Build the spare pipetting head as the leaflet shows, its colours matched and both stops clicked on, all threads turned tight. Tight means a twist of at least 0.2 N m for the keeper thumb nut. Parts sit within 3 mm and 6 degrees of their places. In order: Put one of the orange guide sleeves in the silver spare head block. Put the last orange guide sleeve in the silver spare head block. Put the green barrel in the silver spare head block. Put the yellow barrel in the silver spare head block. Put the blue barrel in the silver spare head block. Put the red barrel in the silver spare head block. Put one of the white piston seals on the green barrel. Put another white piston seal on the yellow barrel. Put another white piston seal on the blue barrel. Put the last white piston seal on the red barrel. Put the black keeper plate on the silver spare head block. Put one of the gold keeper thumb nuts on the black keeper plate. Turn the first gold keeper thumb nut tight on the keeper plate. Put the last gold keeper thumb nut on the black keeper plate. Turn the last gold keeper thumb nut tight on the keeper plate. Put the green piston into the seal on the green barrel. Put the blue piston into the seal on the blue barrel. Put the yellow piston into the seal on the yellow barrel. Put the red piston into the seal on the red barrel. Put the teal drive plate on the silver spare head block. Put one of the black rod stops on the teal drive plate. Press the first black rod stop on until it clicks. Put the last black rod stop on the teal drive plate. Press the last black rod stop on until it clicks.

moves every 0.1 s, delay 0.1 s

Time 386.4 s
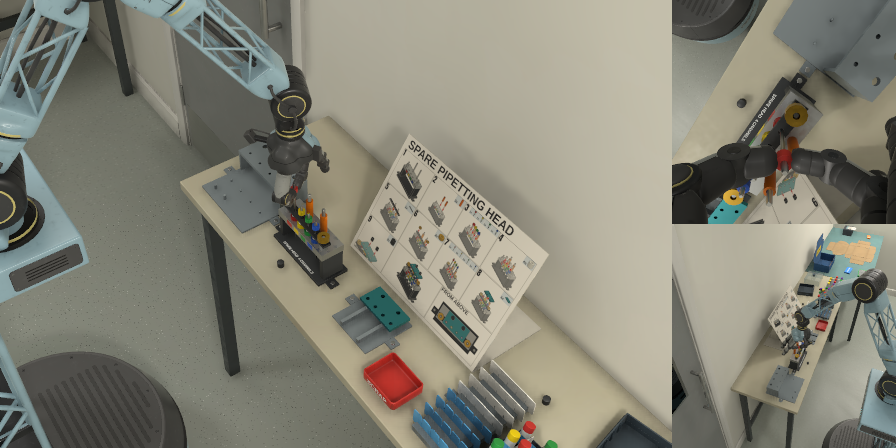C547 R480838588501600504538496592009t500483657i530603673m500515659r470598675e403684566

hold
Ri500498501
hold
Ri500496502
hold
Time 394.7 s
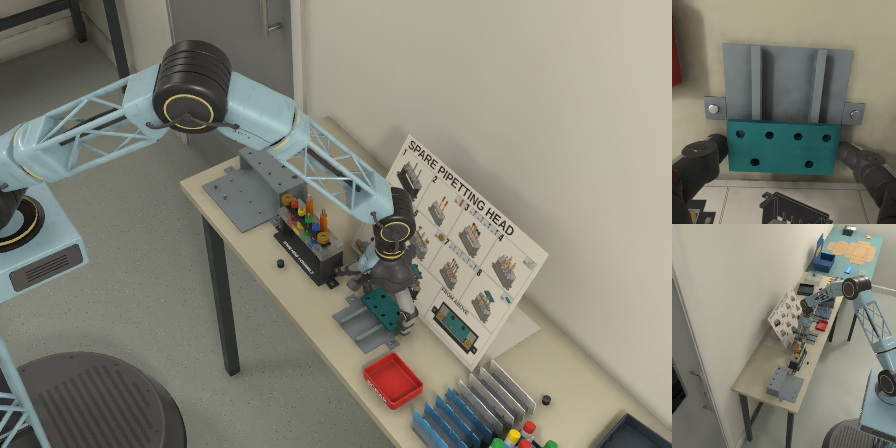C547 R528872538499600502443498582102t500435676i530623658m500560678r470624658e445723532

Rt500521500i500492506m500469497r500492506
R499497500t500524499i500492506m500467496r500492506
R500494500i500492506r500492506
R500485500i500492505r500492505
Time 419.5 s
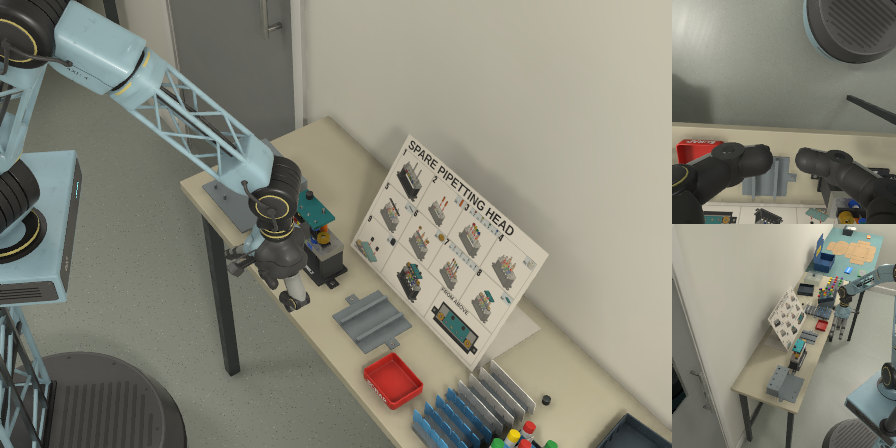C547 R474826505498600503444496583019t500478658i530624657m500520660r470624658e393678514

B500500417
B500500419
R500500501 B500500423
B500500427
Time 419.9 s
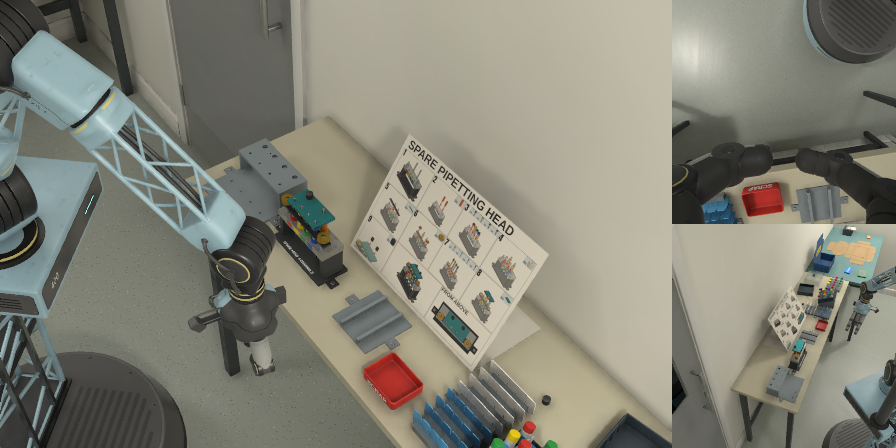C547 R463826473498600503464496593019t500478658i530624657m500520660r470624658e385678500

B500500432
B500500438
B500500445
B500500453
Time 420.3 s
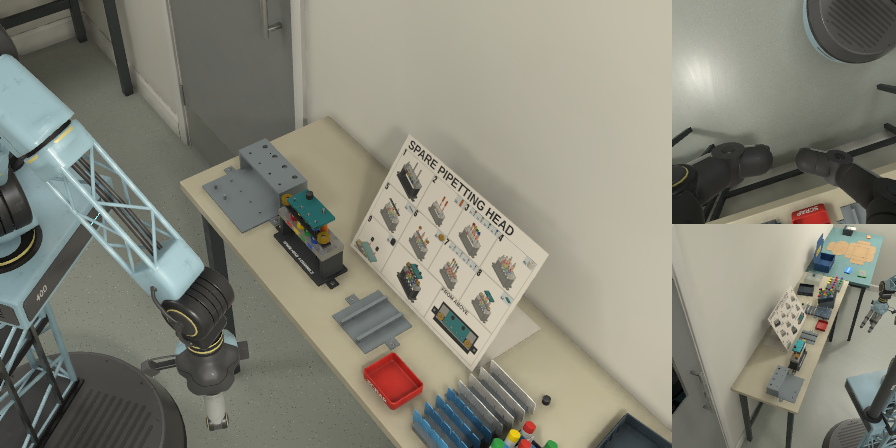C547 R448826449499600504482496598019t500478658i530624657m500520660r470624658e377678490

R501500501 B500500461
B500500469
B500500478
R500500501 B500500488
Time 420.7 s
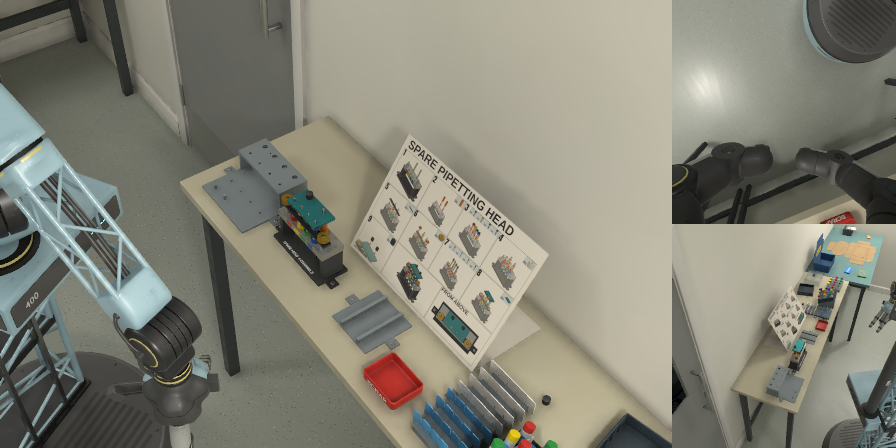C547 R439826437499600504492496600019t500478658i530624657m500520660r470624658e371678484

B503500496
R501500501 B511500500
B525500500
B540500501
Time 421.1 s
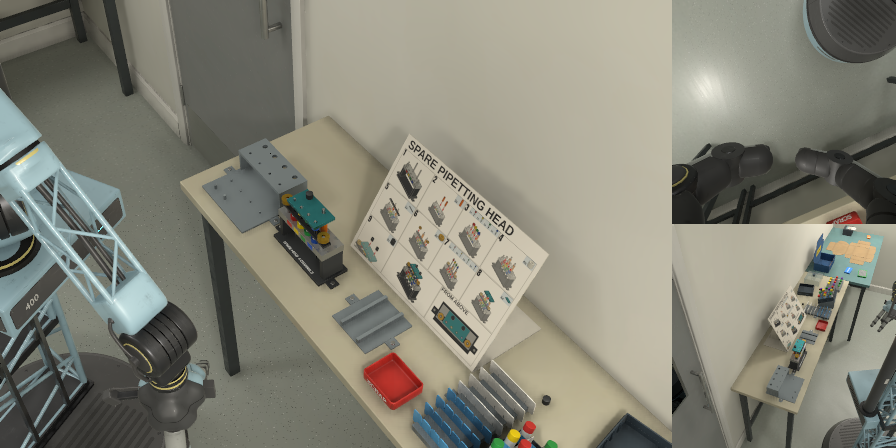C547 R439826435500600503494496600019t500478658i530624657m500520660r470624658e372678483

R501501499500500500500 B552500501
B560500501
B565500500
B567500500
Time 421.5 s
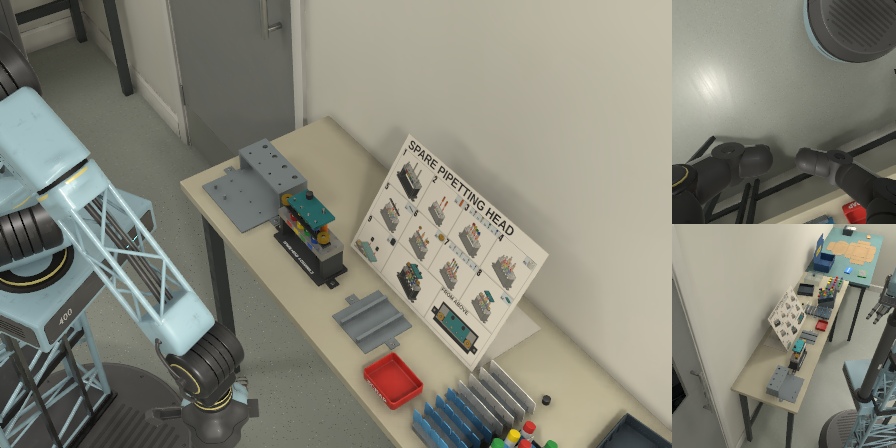C547 R458826425500600503493497600019t500478658i530624657m500520660r470624658e388678474

B564500500
B557500500
B548500500
R499499501 B536500500
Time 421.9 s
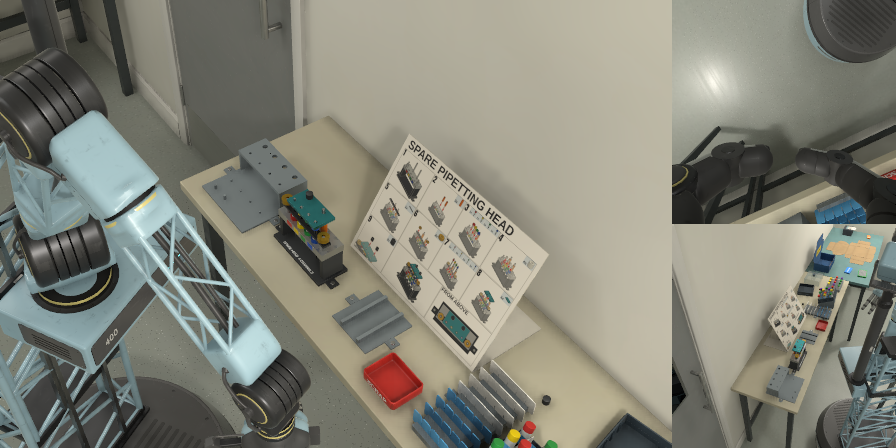C547 R481826414500600504493496600019t500478658i530624657m500520660r470624658e411678463

B521500500
hold
hold
hold
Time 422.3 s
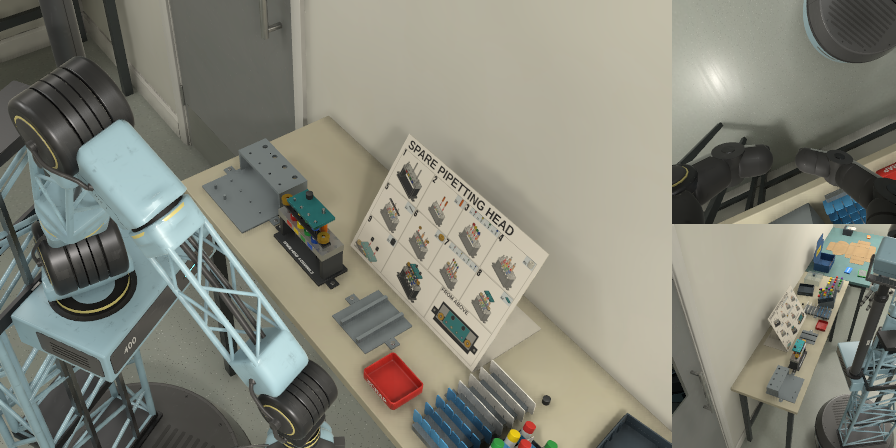C547 R487826411500600504493496600019t500478658i530624657m500520660r470624658e420678459

hold
R502491501
R505483504
R519484514
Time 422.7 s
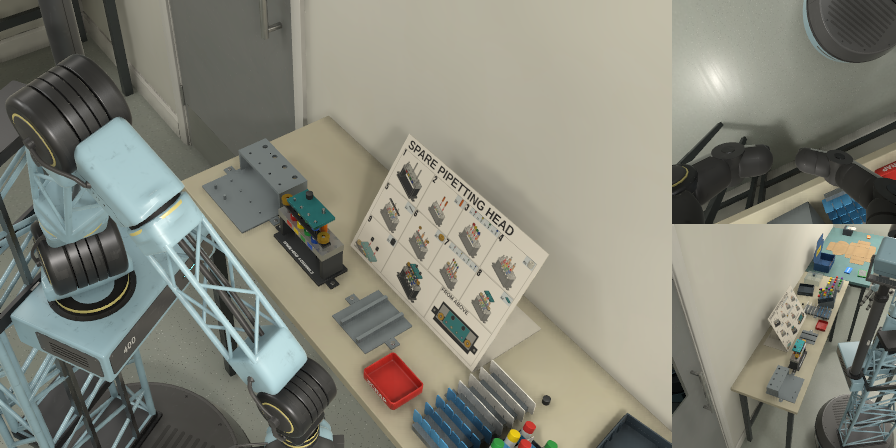C547 R488824411500600504494496600019t500478658i530624657m500520660r470624658e420678459

R534493524
R545499531
R548500533500499500500
R548500534
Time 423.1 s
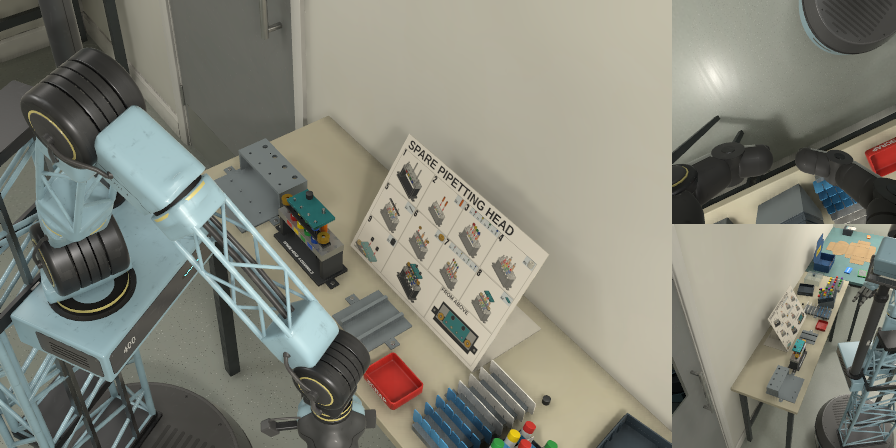C547 R501821421499600503494497600019t500478658i530624657m500520660r470623658e424677462

R549500534
R549500534500499500500
R549500534
R548501534
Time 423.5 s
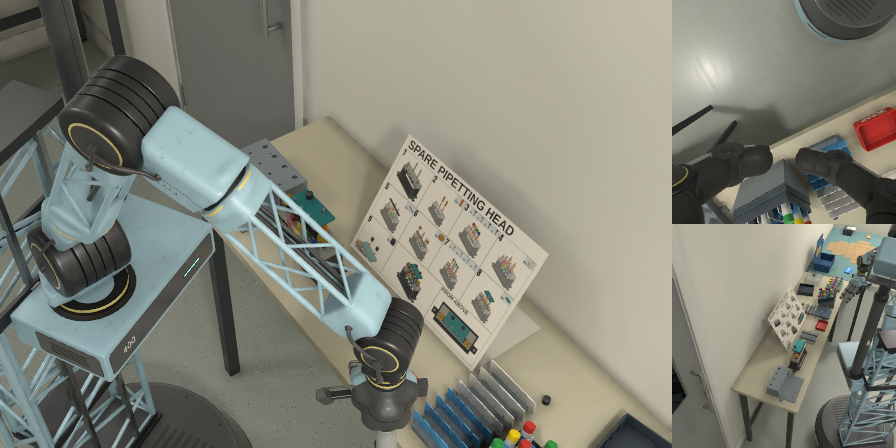C547 R521821434499600503492497600019t500478658i530624657m500520660r470623658e434681463

R548500534
R548500533500499499500
R548500534
R548500533
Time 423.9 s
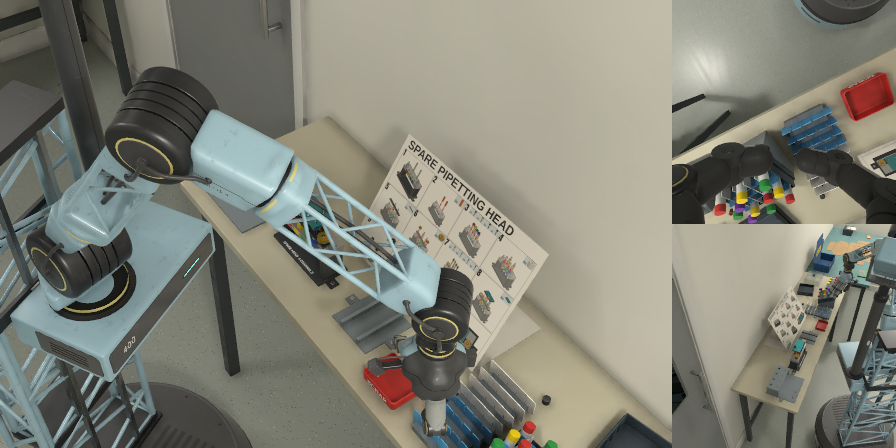C547 R541821447499600503491497600019t500478658i530624657m500520660r470624658e447686464

R548500534
R548500533501499499500
R548500534
R548500533
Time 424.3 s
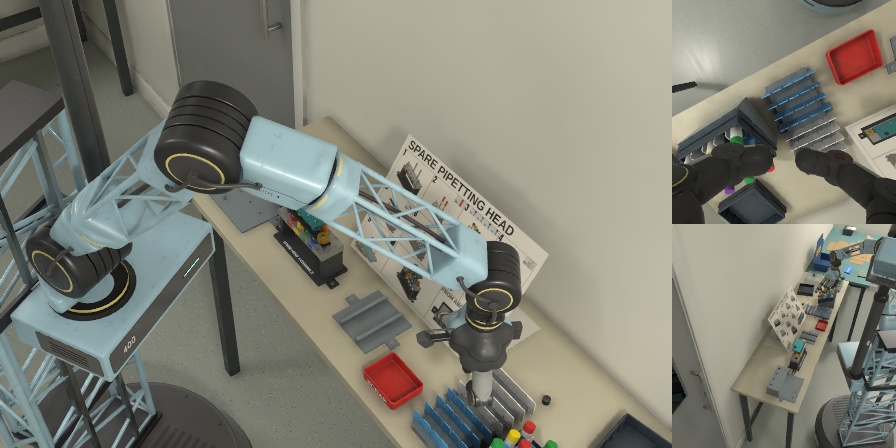C547 R560821460499600504491496600019t500478658i530624657m500520660r470624658e460693467

R548500534500499500500
R548500534
R548500534
R547500533
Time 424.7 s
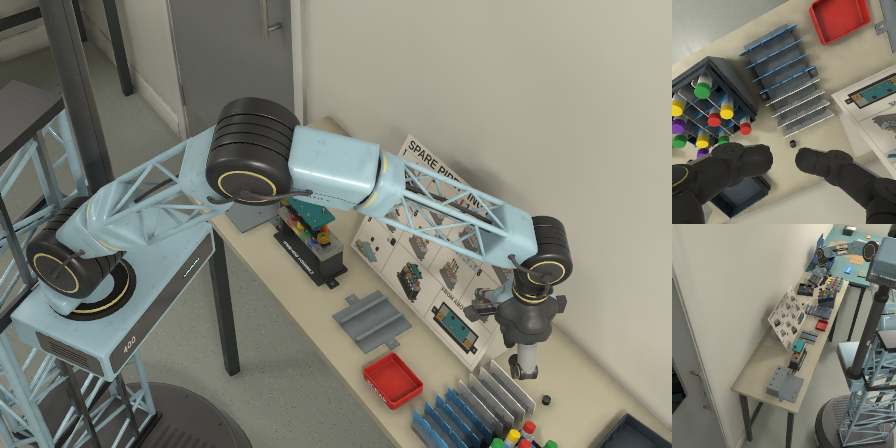C547 R580821473498600504490496599019t500478658i530624657m500520660r470624658e474703471

R548501533
R547505532500499499500
R544512531
R531529522
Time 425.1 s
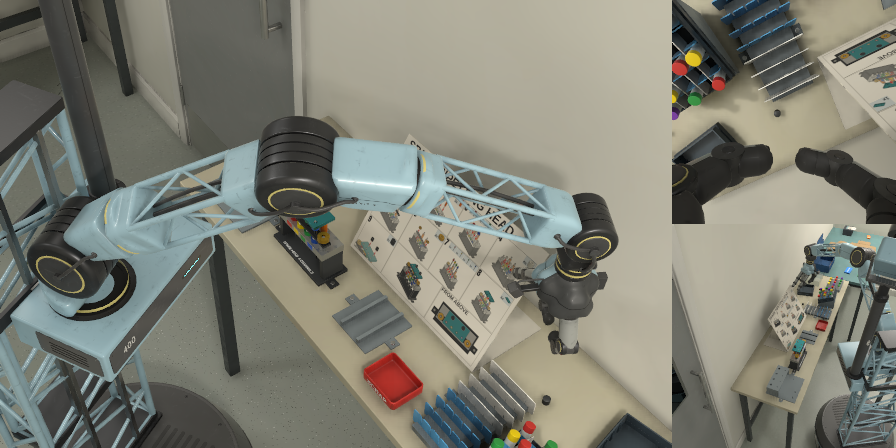C547 R599822486498600504489496599019t500478658i530624657m500520660r470624658e488717478

R517546512
R506557504
R502558501
R500557500
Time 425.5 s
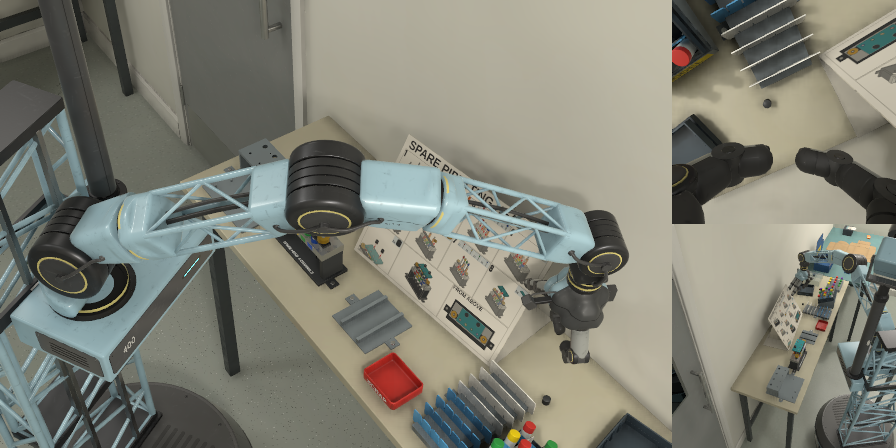C547 R606840490498600504488496599019t500478658i530627655m500520660r470623658e498731481

R500554499
R501545501i500494506
R503538502i500489512
R505530503i500487514
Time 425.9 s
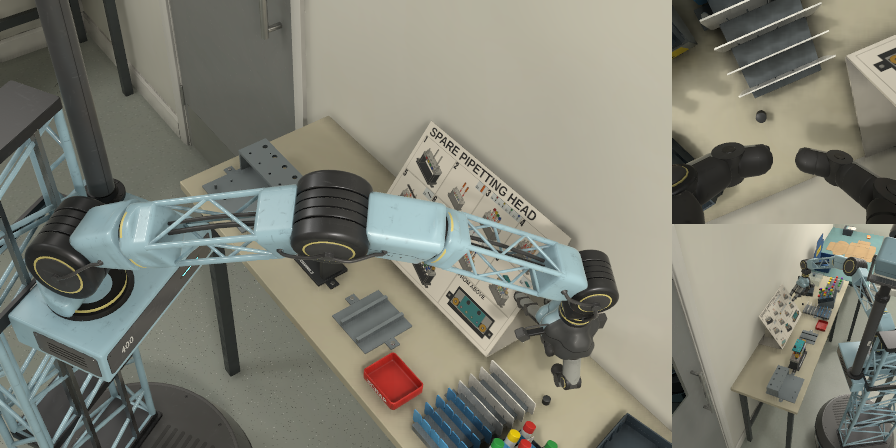C547 R604855489498599513482487597019t500478658i530637643m500520660r470623658e501740476

R505523505i500484516
R506519506i500482518
Ri500480520
Ri500479520
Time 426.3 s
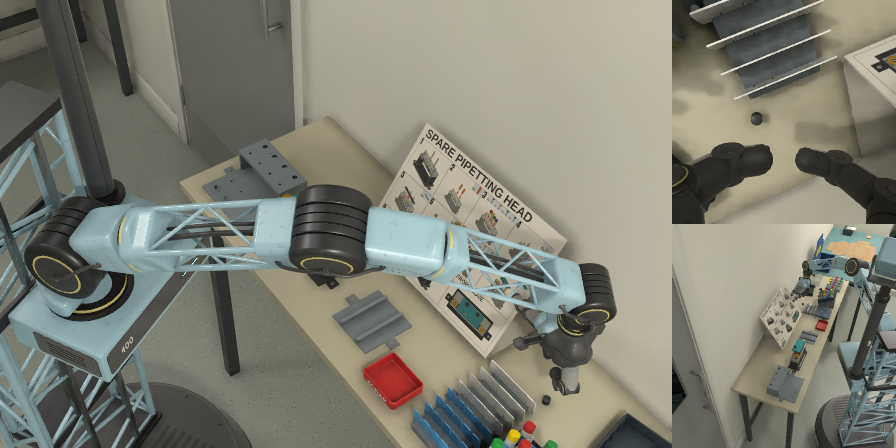C547 R604856490498598518481482597019t500478658i530637644m500520660r470623658e501742471

R506520504i500477522
R506520503i500474523
R506517502i500472524
R506514502i500470526
R506512501i500469526
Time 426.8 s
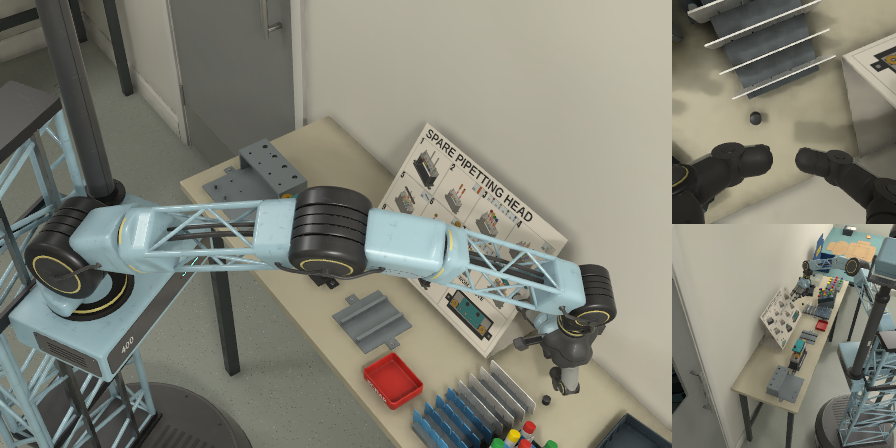C547 R604856490499598519481481596019t500478658i530636645m500520660r470623658e501742470

R505509500i500467527
R504507497i500465527
R504504496i500464528
R504501495
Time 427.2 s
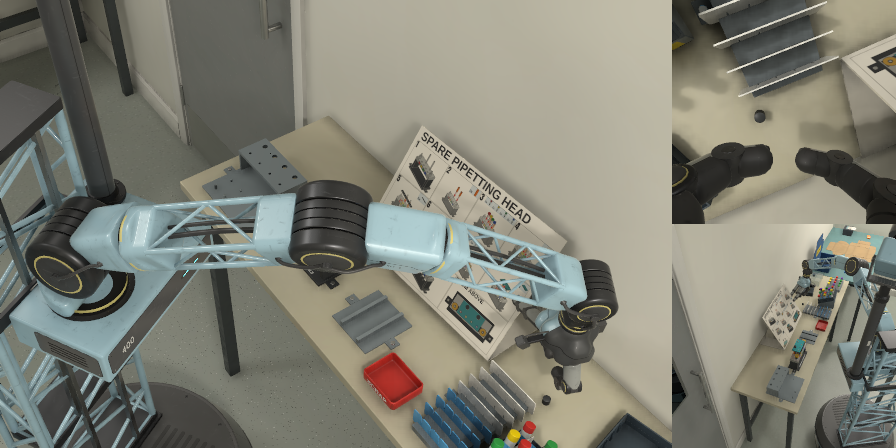C547 R605855489499599516480484597019t500478658i530634648m500520660r470623658e500741472

R504499495i500466524
R503496494i500466524
R502494493i500465522
R502491493i500476514
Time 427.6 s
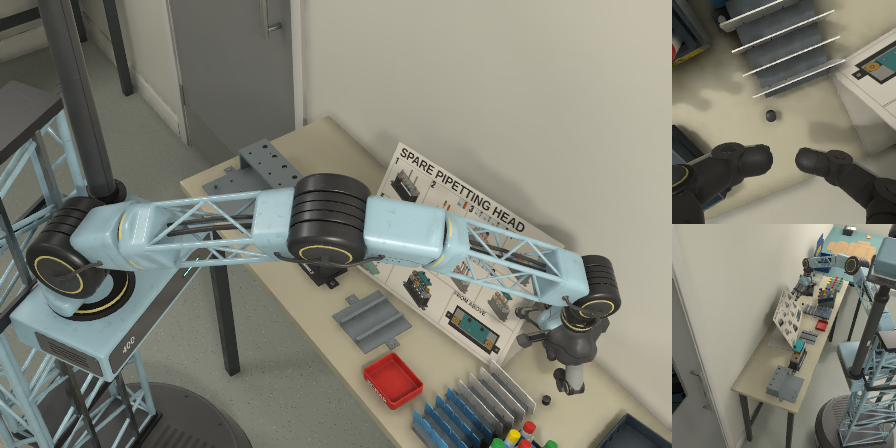C547 R605852485498599512482488598019t500478658i530616664m500520660r470623658e500738473

R501488493i500480510
R499487493i500522487
R499491495i500531481
R499496498i500531480
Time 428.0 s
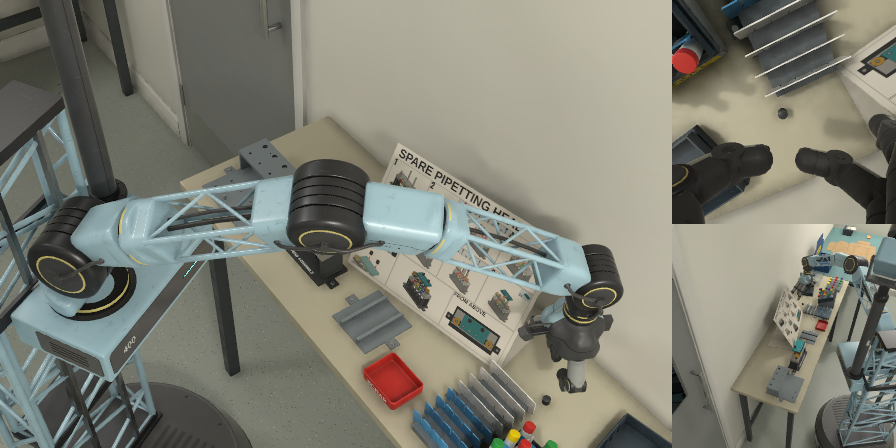C547 R605848482499600505488495599019t500478658i530593677m500520660r470623658e499735476

Ri500514489
Ri500506495
hold
R500500500
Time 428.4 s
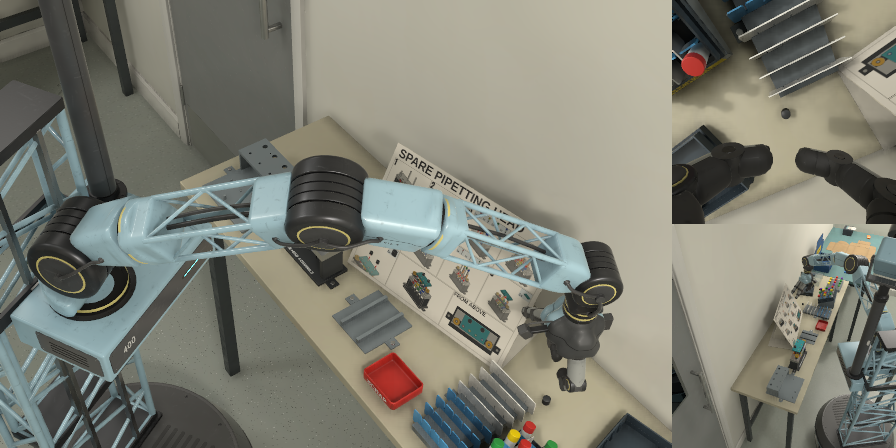C547 R605847482499600504489496599019t500478658i530625657m500520660r470623658e498734476

R502500496
R505500489
R507502483500502500500
R507505484500504500500
R505508489500507500500
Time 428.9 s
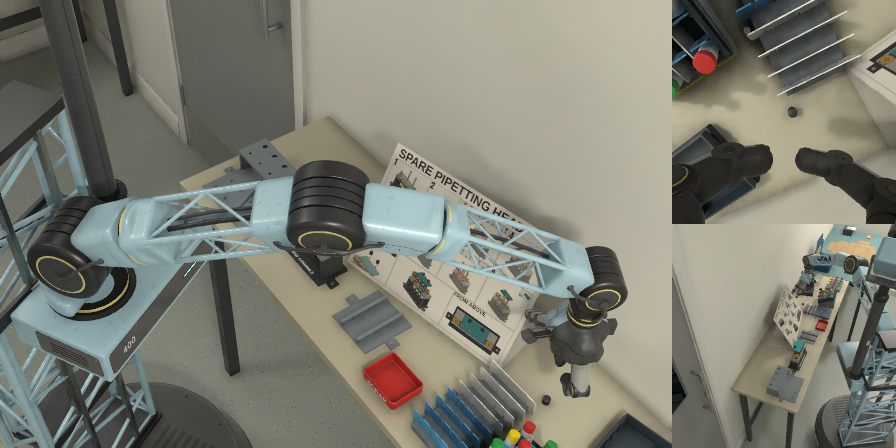C547 R606847478499600504490496599019t500478658i530625657m500520660r470623658e499736475

R503511496500510500500
R501513501500512500500
R500513504499513499500
R499514504499513499500
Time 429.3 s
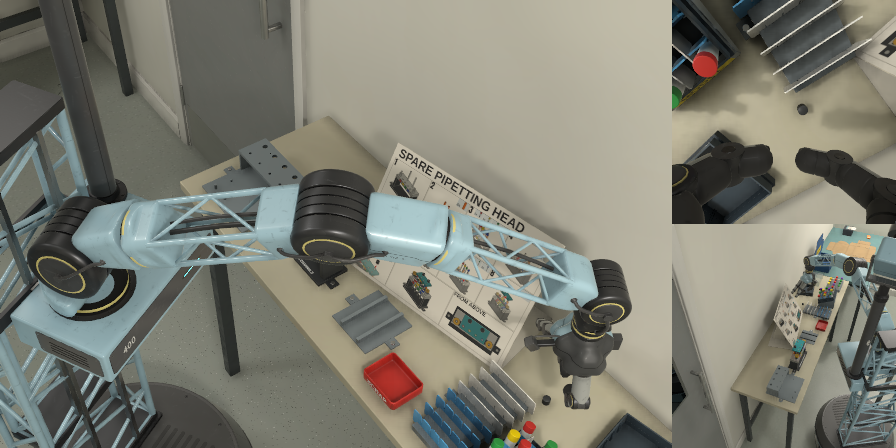C547 R608851475499600504502496600019t500478658i530625657m500520660r470623658e501739475

R499514503500513500500
R499515504500511500500
R498517506500509500500
R496520511500505500500
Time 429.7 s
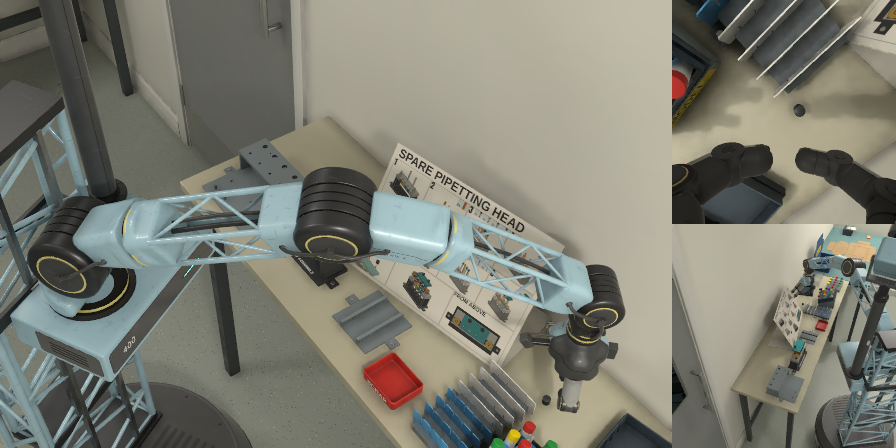C547 R608856477500600503520497598019t500478658i530625657m500520660r470623658e502740477

R494523515
R493525515
R494525512
R496523506
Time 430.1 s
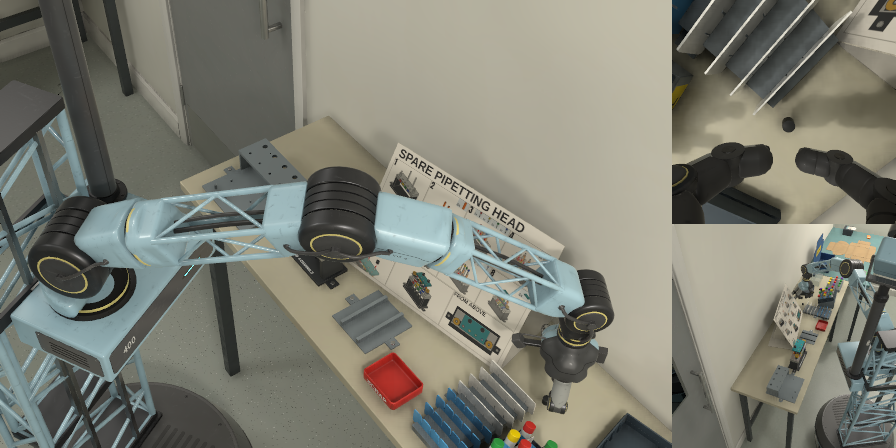C547 R606865482500600503524497597019t500478658i530625657m500520660r470623658e503742480

R499520502
R499515501
hold
R500501500
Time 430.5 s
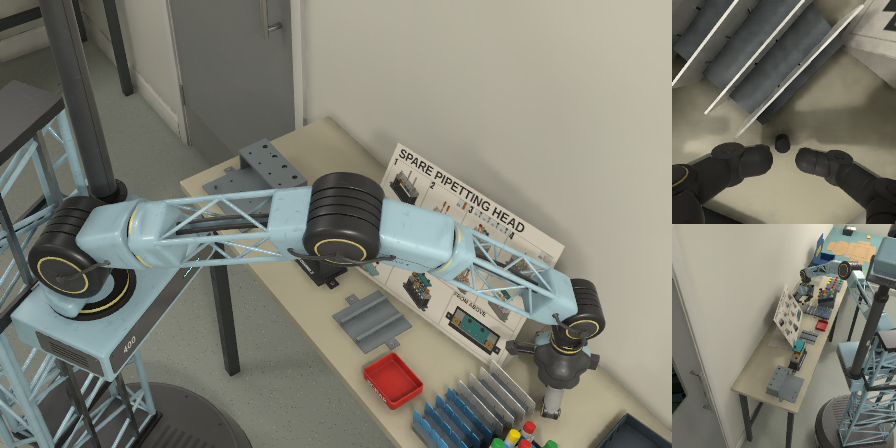C547 R605874484500600503524497597019t500478658i530625657m500520660r470623658e505746480

hold
hold
R500505499
R500509499
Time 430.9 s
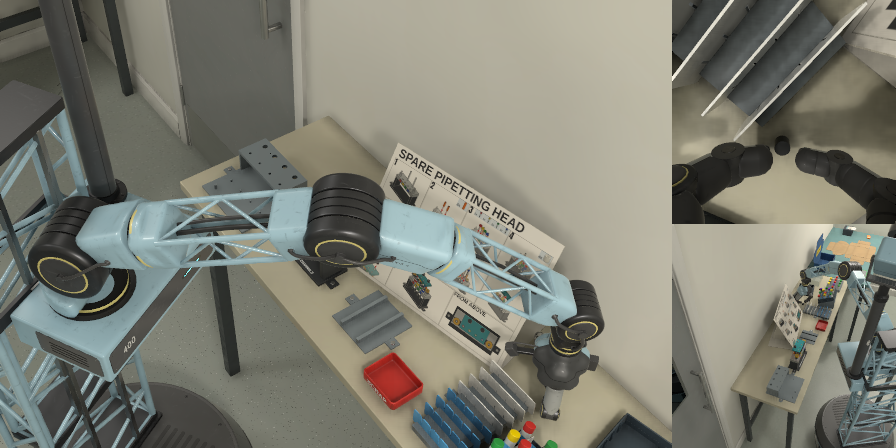C547 R605874484500600503524497597019t500478658i530625657m500520660r470623658e505746480

R500512499
R500510500
R499506500
hold
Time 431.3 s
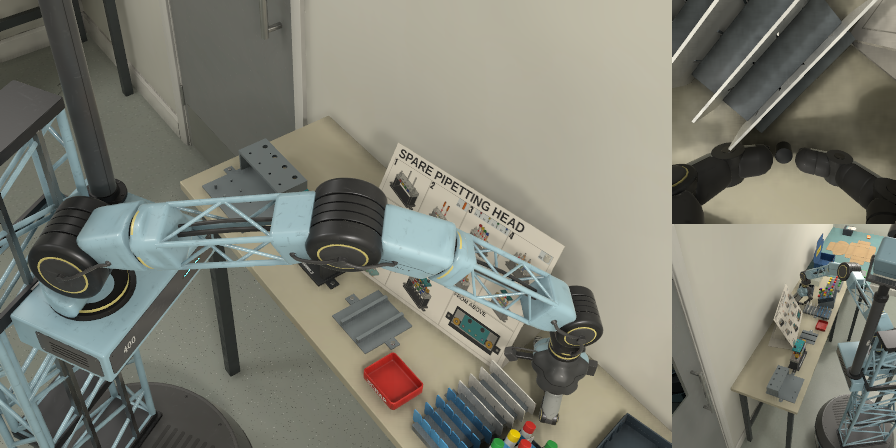C547 R605878484500600503524497597019t500478658i530625657m500520660r470623658e506749480

R500500500
hold
hold
Rt500503500m500496500
Rt500505500m500494500
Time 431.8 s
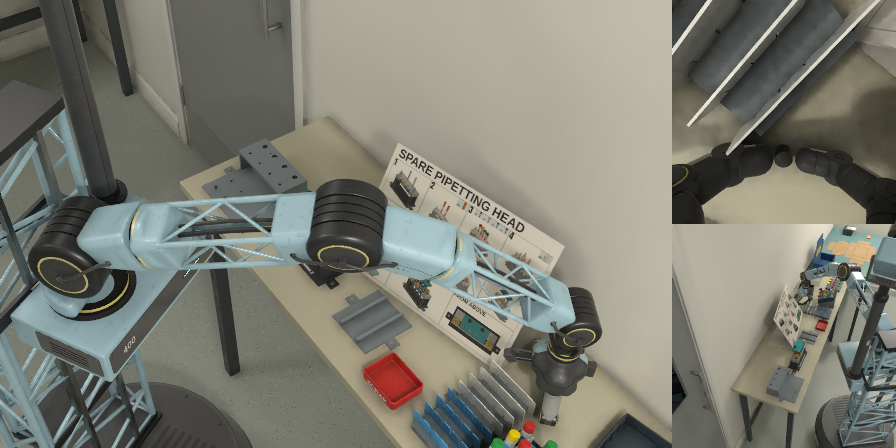C547 R605879484500600503524497597019t500478658i530625657m500520660r470623658e506749480

hold
Rt500501500m500498499
Rt500500499i500499501m500497498r500500499
Rt500502498i500496503m500494496r500498502
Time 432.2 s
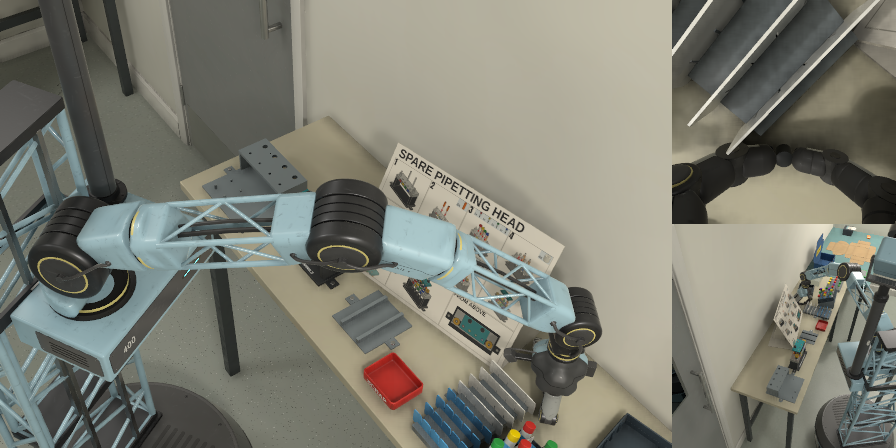C547 R605879484500600503524497597013t500481658i530625657m500517661r470623658e506749480

Rt500504497i500492507m500492495r500493506
Ri500492507r500492506
R500497500t500504498i500492506m500493497r500491507
R500494500i500492506r500493505
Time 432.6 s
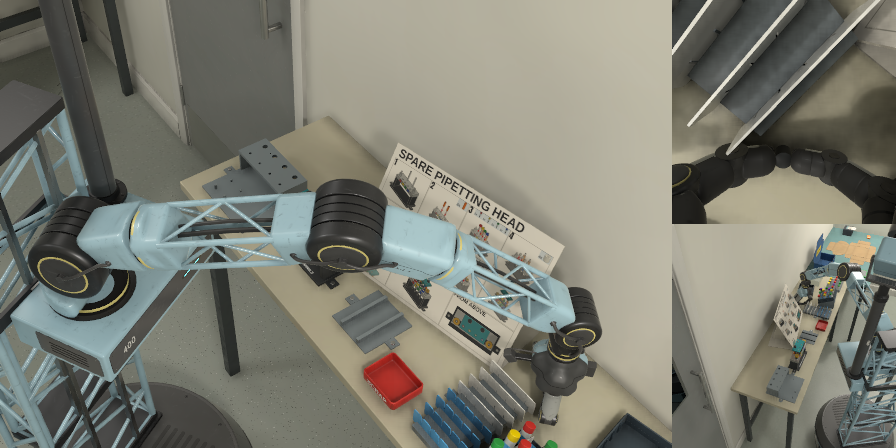C547 R605879484500600503524497597011t500481657i530618663m500515659r470615665e506749480

R500486500i500492506r500493505
R499478499i500492505r500496503
R499470498r500496503
R500465495500501500500i500497502r500498501
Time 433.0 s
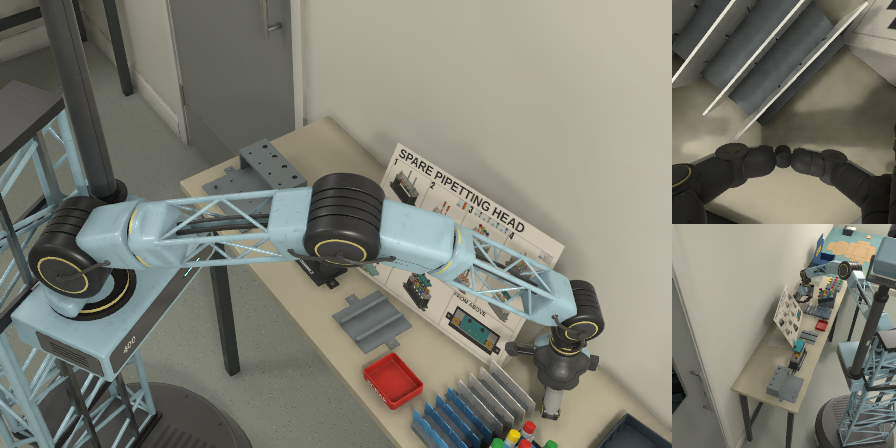C547 R605872484501600503524497597011t500481657i530607670m500515660r470609670e505746480

R501462491i500495502r500499500
R502458486500502500500
R501456483500502500500i500497502r500498501
R500454483500502500500i500495503r500494503
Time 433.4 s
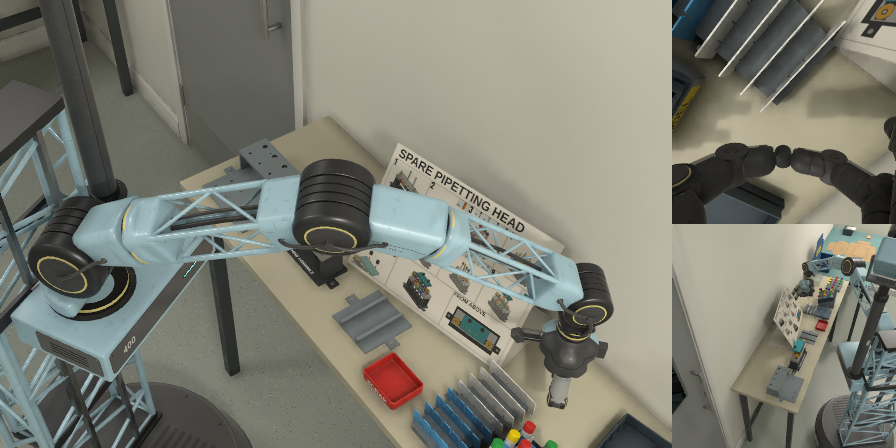C547 R605857479501600503526497596011t500481657i530601673m500515660r470607671e501738479

R492457482500502501500
R480460480i500498501r500495503
R467466481i500500499r500495502
R459470486
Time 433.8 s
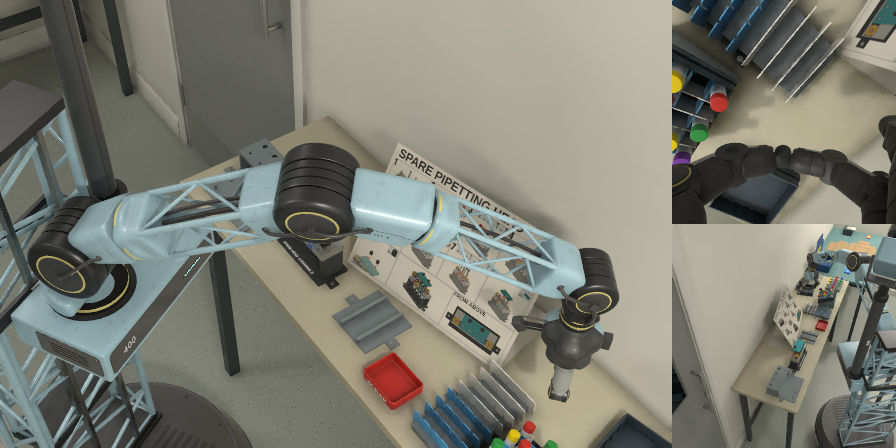C547 R600840472501600503528497596011t500481657i530599675m500515660r470601674e495728476

R453476495i500499500
R448483504i500496502r500497501
R445488512
R445491516e464460510
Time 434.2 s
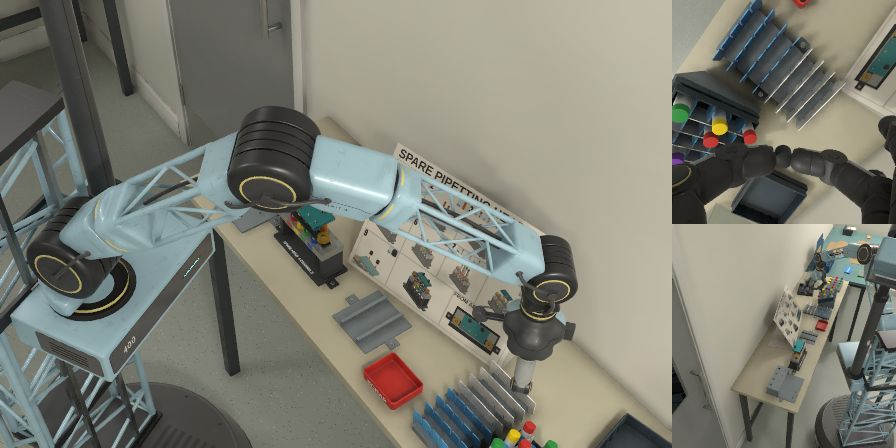C547 R581831471501600503528497596011t500481657i530597675m500515660r470596676e481709474

R446493518e465464512
R446494522e466467513
R449495526e467471514
R453495533
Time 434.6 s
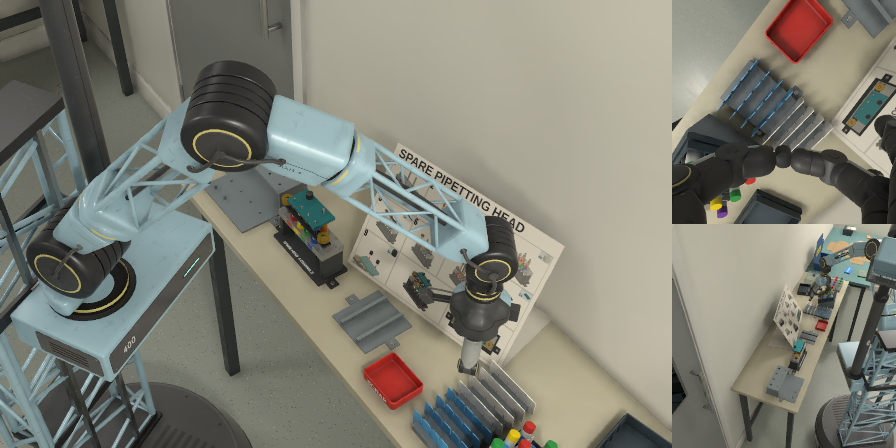C547 R559829479501600503528497596011t500481657i530595676m500515660r470595676e466694478

R458497539
R462499544
R465499547
R467500549
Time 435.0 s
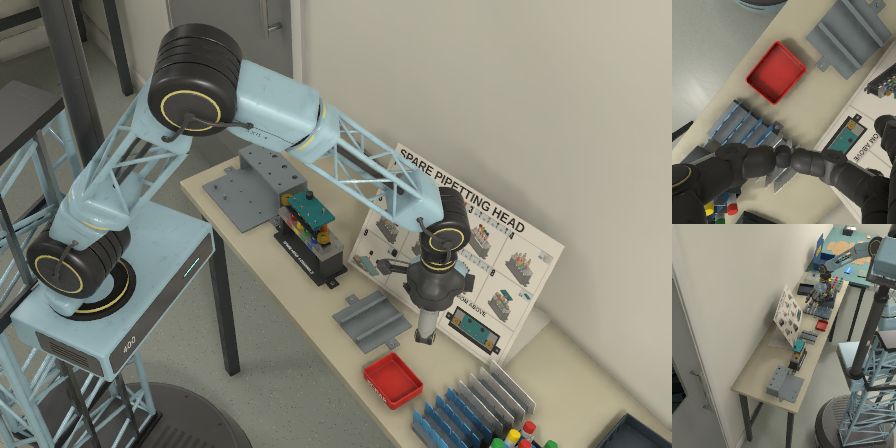C547 R543828496501600503528497596011t500481657i530595676m500515660r470595676e455685486

R468499548
R467500548
R467499548
R467500549
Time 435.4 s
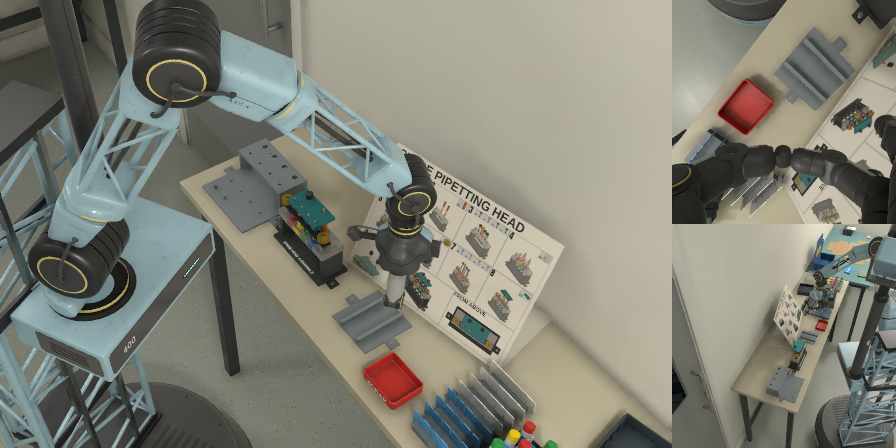C547 R530828515501600503528497596011t500481657i530595676m500515660r470595676e448679495

R468500548
R467500548
R467500548
R467500549
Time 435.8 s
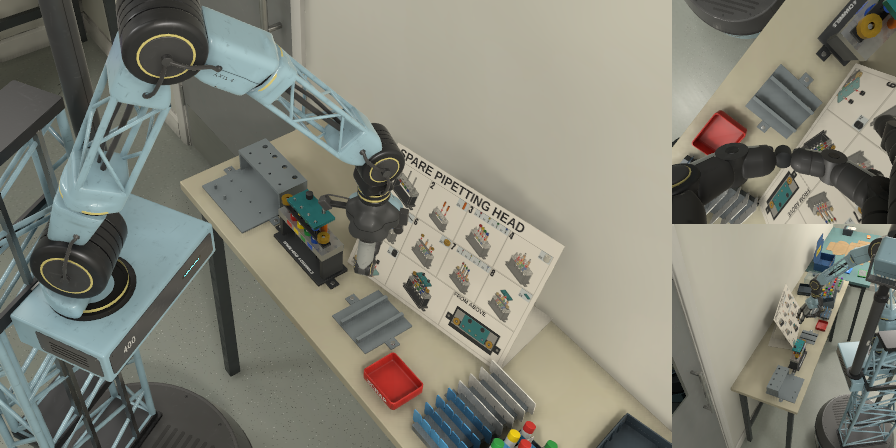C547 R517828535501600502528497596011t500481657i530595676m500515660r470595676e442676503

R468500548
R468499549
R471498550
R474498553500500501500
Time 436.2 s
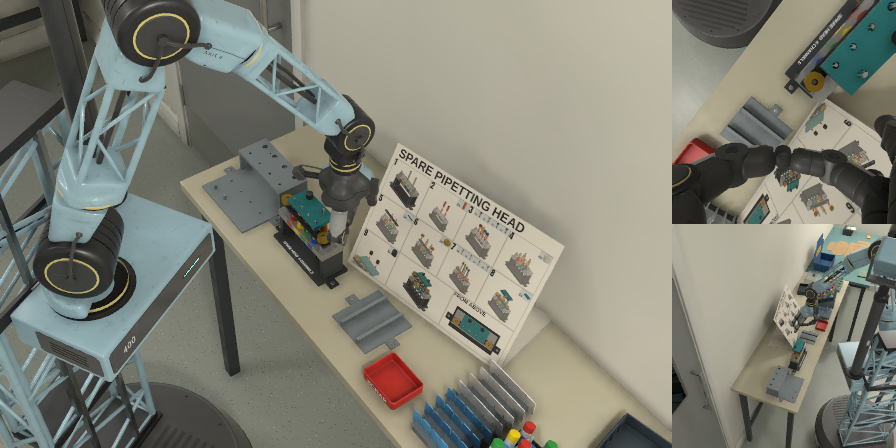C547 R505827554501600502528497596011t500481657i530595676m500515660r470595676e438674510

R479505551499500501500
R482516547498500501500
R486522536
R491521524
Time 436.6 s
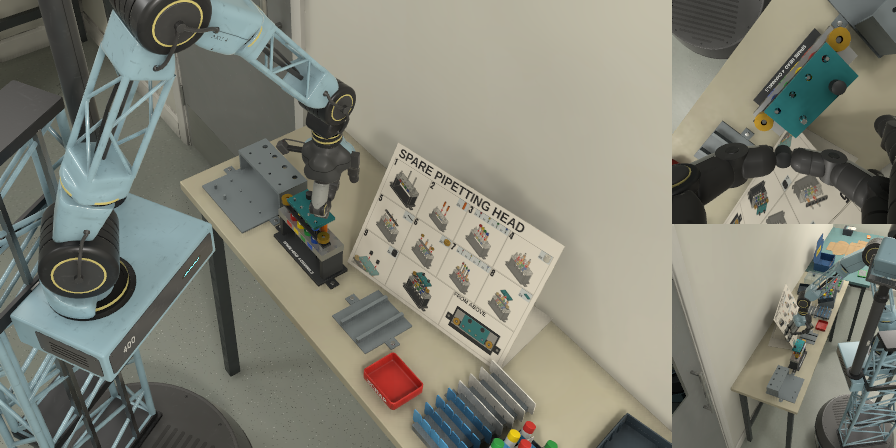C547 R497831574500600500528500596011t500481657i530595676m500515660r470595676e440675519

R495513513
R498506505
hold
hold
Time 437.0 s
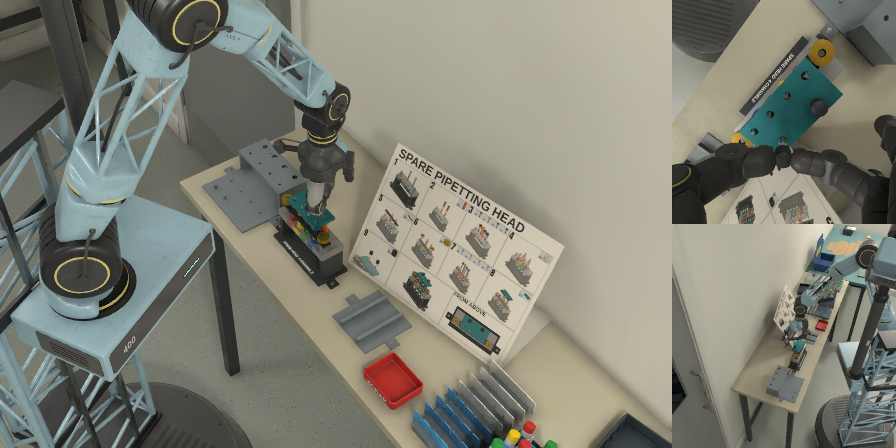C547 R495836579500600500528500596011t500481657i530595676m500515660r470595676e444678524

hold
hold
R500505499
R500510499500499500500
R500510499
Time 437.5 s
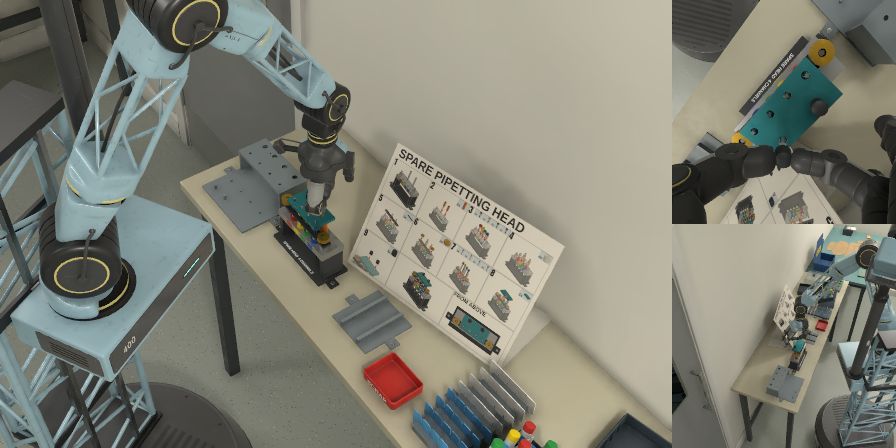C547 R495836579500600500528500596011t500481657i530595676m500515660r470595676e445679524

hold
hold
hold
hold
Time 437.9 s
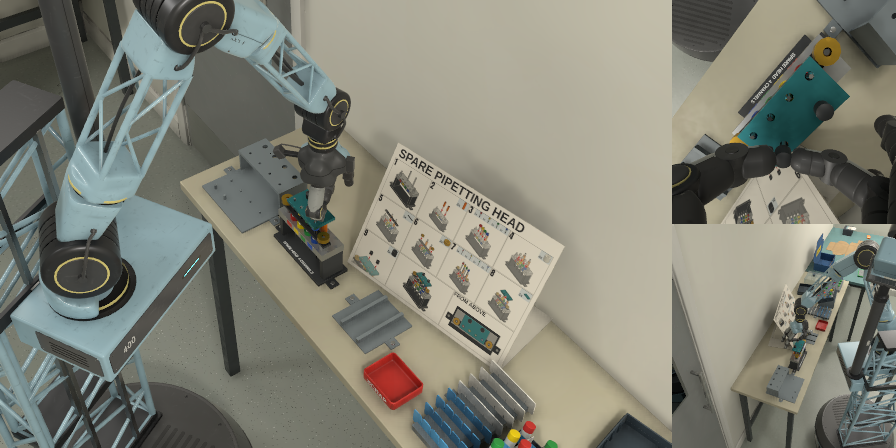C547 R495839579500600500528500596011t500481657i530595676m500515660r470595676e447680525

R501501500501500500500
R501503500503500500500
R501505500
R500506500
